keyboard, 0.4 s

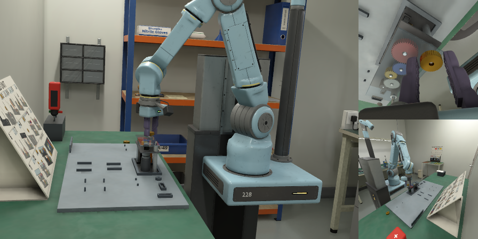R -85 269 1231, 0 100 0, 56 0 83, 29. Base. Camera 383, 1 18 98, 100 -6 0

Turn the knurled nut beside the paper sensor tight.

> d11 s2 q48
